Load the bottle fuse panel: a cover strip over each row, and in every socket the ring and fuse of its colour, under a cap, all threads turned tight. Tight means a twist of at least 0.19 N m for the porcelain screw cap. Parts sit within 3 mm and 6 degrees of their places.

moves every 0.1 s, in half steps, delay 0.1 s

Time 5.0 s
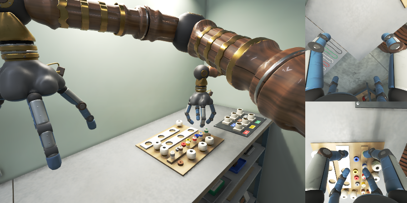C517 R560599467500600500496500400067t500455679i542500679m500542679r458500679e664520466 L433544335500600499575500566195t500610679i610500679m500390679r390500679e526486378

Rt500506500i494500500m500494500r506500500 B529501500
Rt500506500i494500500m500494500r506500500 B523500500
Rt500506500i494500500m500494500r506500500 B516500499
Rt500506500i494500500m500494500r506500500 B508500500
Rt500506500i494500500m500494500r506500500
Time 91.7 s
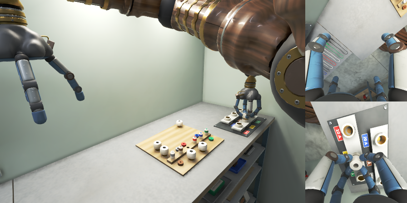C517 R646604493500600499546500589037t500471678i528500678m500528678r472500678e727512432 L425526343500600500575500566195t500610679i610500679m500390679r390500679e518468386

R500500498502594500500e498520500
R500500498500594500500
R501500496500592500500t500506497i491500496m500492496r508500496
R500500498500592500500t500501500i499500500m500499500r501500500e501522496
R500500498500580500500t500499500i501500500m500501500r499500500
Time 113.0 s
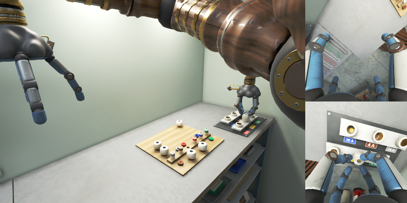C517 R641598489500600500597500523038t500471679i529500679m500529679r469500679e726514433 L426526343500600500575500566195t500610679i610500679m500390679r390500679e518468386

R416498431500438500500t500505498i493500497m500492497r506500497e465492542
R405498423500434500500t500501500i498500499m500498499r502500499e453498552
R401498420498432500500t500504499i494500498m500494498r507500498e442502560
R401498422498432502500t500506497i490500495m500490495r511500495e433502562
R401498422498432502500t500499501i502500502m500503502r498500502e424504565
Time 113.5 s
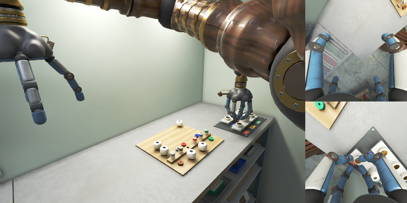C517 R616598470501600500567499574027t500476677i523500677m500523677r476500677e713513447 L425526343500600500575500566195t500610679i610500679m500390679r390500679e518468386

R399498420500432502500r495500503e414504567
R399498420500432502500e404504567
R402498418498432502500t500498501e392504565
R401498420498432500500
R401498420500432500500
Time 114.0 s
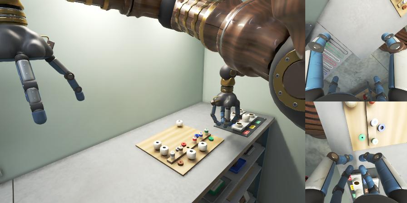C517 R588598449501600500507500600033t500474679i526500679m500526679r473500679e686513465 L425526343500600500575500566195t500610679i610500679m500390679r390500679e519468386

R401498420500434502500e367506548
R401498420498434502500e362506539
R401498420498432502500e360504530
R399500420500432502500e352506518
R401498420500432502500e356504509
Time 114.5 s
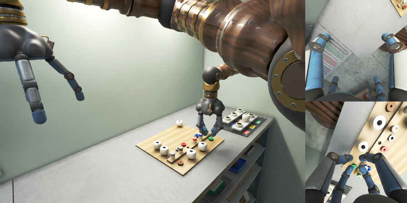C517 R560599428501600500445500583033t500473679i526500679m500527679r473500679e646514476 L425526343500600500575500566195t500610679i610500679m500390679r390500679e519468386

R403498422498432502500e360504498
R407500423498432502500e366502488
R416498431500432502500
R428500441500436502500
R444508455500444502500
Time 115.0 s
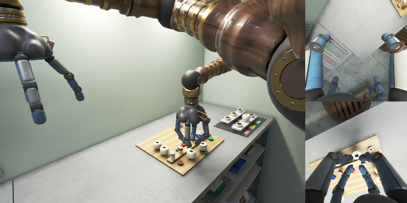C517 R534599408501600500405501532034t500473679i526500679m500527679r473500679e611514473 L425526343500600500575500566195t500610679i610500679m500390679r390500679e519468386

R456518463500454502500e440504482
R472518474500468502500e460506486
R485514485500482502500
R493506495500492502500
hold
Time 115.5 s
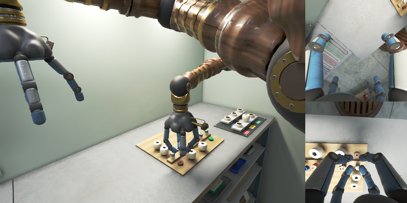C517 R525603401501600500400501499034t500473679i526500679m500527679r473500679e601515470 L425526343500600500575500566195t500610679i610500679m500390679r390500679e519468386

hold
hold
R502500498500500500500
hold
hold
R500498498
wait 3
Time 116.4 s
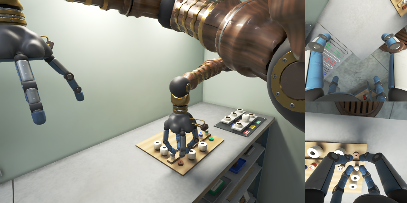C517 R525603401500600500400500499034t500473679i526500679m500527679r473500679e601515470 L425526343500600500575500566195t500610679i610500679m500390679r390500679e519468386

hold
hold
R502500498
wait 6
R502508498t500505500i495500500m500495500r505500500
R502518498r510500500
R502532498t500505500i494500500m500494500r505500500
R502540498t500505500i494500500m500494500r506500500
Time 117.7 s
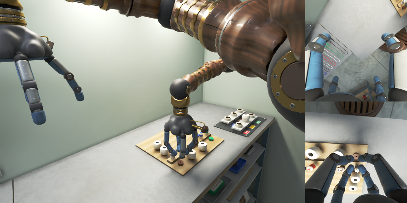C517 R525607401501600500400501499024t500478679i522500679m500522679r480500679e601518469 L425526343500600500575500566195t500610679i610500679m500390679r390500679e519468386

R500538498t500503500i498500500m500497500r501500500
R502532498t500504498i494500497m500494497r507500497e498514498
R502520500t500502500i498500500m500498500r502500500
R500510498t500503499i495500498m500495498r505500498
R502504492t500506497i491500495m500491495r508500495
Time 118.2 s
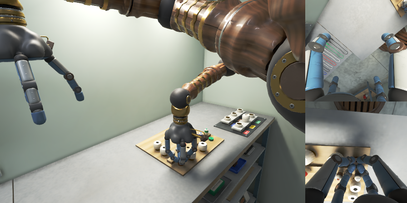C517 R525615401500600500400500499013t500483678i516500678m500516678r484500678e600522469 L425526343500600500575500566195t500610679i610500679m500390679r390500679e519468386

R500502488t500500501i501501501m500500501r499500501
R500500480m500502502
R501500472t500497502m501503502r498501502
R501502476
R499502482t500497500i503500500m500503500r497501501
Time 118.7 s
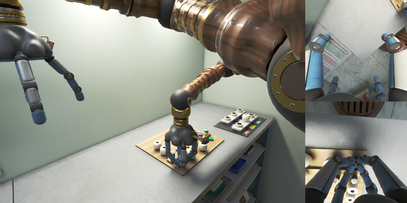C517 R525615396500600500400500499014t500483679i517500679m500517679r483500679e597523467 L425526343500600500575500566195t500610679i610500679m500390679r390500679e519468386

R500498488r496501501
R503492494
R502486502t500493500i507500500m500507500r491501500
R501484506t500498500i502500500m500503500r498500499
R502490502t500494500i507500500m500507500r494499499
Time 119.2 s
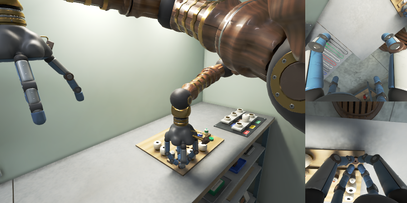C517 R525612396500600500400500499025t500477679i522500679m500522679r476501679e597522468 L425526343500600500575500566195t500610679i610500679m500390679r390500679e519468386

Rt500495500m500506500
R502498498i505500500m500505500
hold
hold
R500498498
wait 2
R500498500500512500500
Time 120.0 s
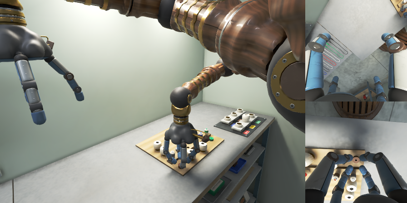C517 R525612396500600500400500499036t500472679i528500679m500528679r473500679e597522468 L425526343500600500575500566195t500610679i610500679m500390679r390500679e519468386

R500500500500522500500t500504498i495500498m500495498r504500498
R502506500500518500500t500501500i499500500m500499500r501500500e500508498
R502512498500510500500t500502499i496500499m500496499r503500499
R500518498t500504498i493500497m500493497r507500497
R500522498t500500501i501500501m500501501r499500501
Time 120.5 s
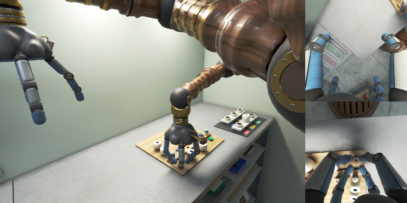C517 R525614396501600500401501512030t500475678i524500678m500525678r475500678e598524467 L425526343500600500575500566195t500610679i610500679m500390679r390500679e519468386

R500516500
R502510498
R502506498
Rt500499500m500501500
Rt500503500i497500500m500497500r502500500
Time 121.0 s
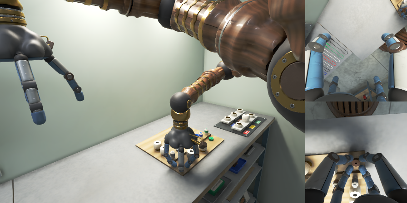C517 R525617396500600500401500512031t500475679i525500679m500526679r474500679e598526467 L425526343500600500575500566195t500610679i610500679m500390679r390500679e519468386

Rt500505500i495500500m500492500r508500500
Rm500493500r510500500
R502504498t500505500i495500500r505500500
Rt500502498i496500498m500497498r502501498
Rt500506496i490500495m500491495r507501495
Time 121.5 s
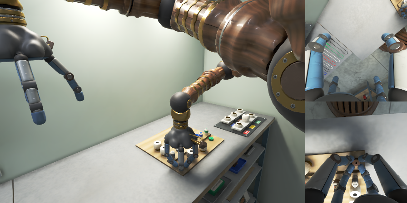C517 R525617396500600500401500512022t500479679i522501680m500521679r479500679e598526467 L425526343500600500575500566195t500610679i610500679m500390679r390500679e519468386

Rt500510494i485499491m500485491r514500491
Rt500511494i484499491m500484491r516500491
Rr515501492
Rt500510495i485499492m501485492
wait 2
R502498498
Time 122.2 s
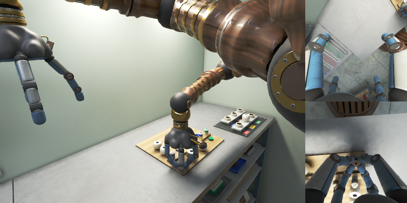C517 R525617396500600500401501512020t500480678i520500678m500519678r480499678e598526467 L425526343500600500575500566195t500610679i610500679m500390679r390500679e519468386

R502492498
R500486498
R500482498
R502482498e498484502
R502482500
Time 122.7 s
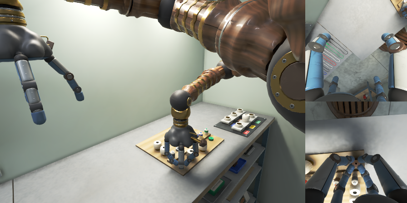C517 R525614396501600500401501512020t500480678i520500678m500519678r480499678e598524467 L425526343500600500575500566195t500610679i610500679m500390679r390500679e519468386

R500482500
R500482498
R500482498
R502482498
R504482501
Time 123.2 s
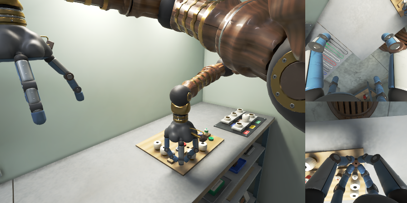C517 R525609396500600500401501512020t500480678i520500678m500519678r480499678e598521468 L425526343500600500575500566195t500610679i610500679m500390679r390500679e519468386

R509482506
R521482520
R536482537
R556482558e582478528
R571484575e606472531
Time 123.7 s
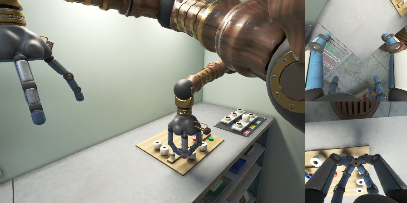C517 R533605405500600500401500512020t500480678i520500678m500519678r480499678e610517472 L425526343500600500575500566195t500610679i610500679m500390679r390500679e519468386

R581488587500498500500e623476526
R586492592e631478517
R588496594e637476510
R588498594e634474501
R588498594500498498500e628478490
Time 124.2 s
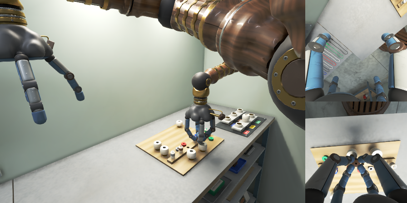C517 R556603430500600499401500511020t500480678i520500678m500519678r480499678e647510476 L426526343500600500575500566195t500610679i610500679m500390679r390500679e519469386

R588496594e621476483
R586498592e612476477
R587502590502498498500e605484471
R586498594e600480466
R586498594e588482464
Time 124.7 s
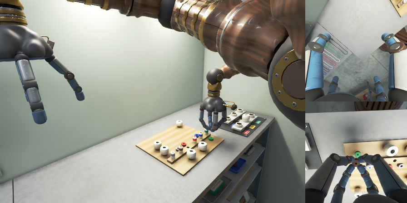C517 R581603457500600500400500509020t500480678i520500678m500519678r480499678e680504468 L426526343500600500575500566195t500610679i610500679m500390679r390500679e519469386

R588496594e581480463
R588496594e572480463
R586500592500498500500e564490463
R586498592e551494467
R586498594502498498500m502485493e542496471
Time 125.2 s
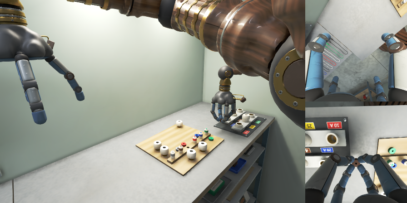C517 R606603483500600499400500508020t500480678i520500678m500519678r480499678e701500457 L426526343500600500575500566195t500610679i610500679m500390679r390500679e518469386

R586496594e533496476
R586498592e526500481
R583496589e521502484
R574496579502498498500e512506492
R564500567e507510495
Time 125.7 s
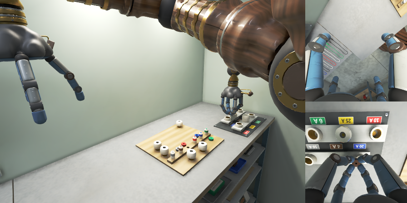C517 R629603508500600499400500506020t500480678i520500678m500519679r480500678e709500450 L425526343500600500575500566195t500610679i610500679m500390679r390500679e518468386

R553504555e502510498
R539510542e500516500
R525506529e493510507
R515506515
R507502503
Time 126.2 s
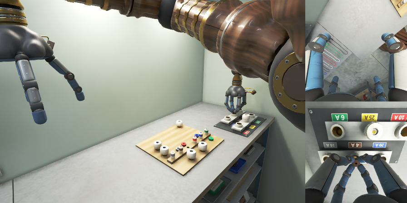C517 R639605519501600499400501506020t500480678i520500678m500519679r480500678e710502450 L425526343500600500575500566195t500610679i610500679m500390679r390500679e518468386

hold
R498498498
hold
hold
Rm501485491r514501493
R499496496
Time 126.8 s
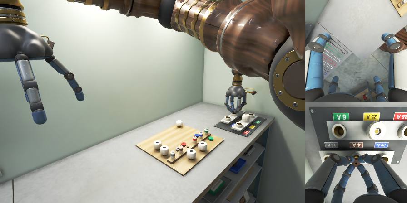C517 R639606519501600500400501506020t500480678i520500678m500519679r480500678e710502450 L425526343500600500575500566195t500610679i610500679m500390679r390500679e518468386

hold
R499496496
hold
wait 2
R500500498
R500504498
